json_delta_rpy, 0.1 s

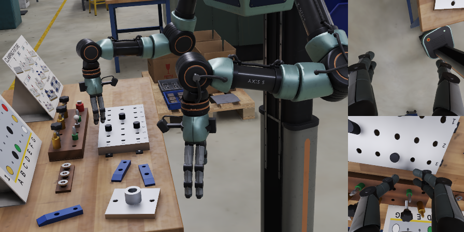R 436 -323 68, -1 0 -100, 6 100 0, 29, tips 0 -23 145, 12 22 146, -12 23 147. L 372 371 161, 0 0 -100, -54 -84 0, 126, tips 0 75 145, 12 -74 147, -12 -74 147. Base. Camera 761 1272 692, -33 -87 -37, -92 38 -6

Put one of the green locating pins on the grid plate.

{"right": {"position": {"x": 21.0, "y": 0.3, "z": -2.2}, "rotation": {"roll": 0.1, "pitch": -0.1, "yaw": 7.7}}, "left": {"position": {"x": -0.3, "y": 0.1, "z": 0.0}}}
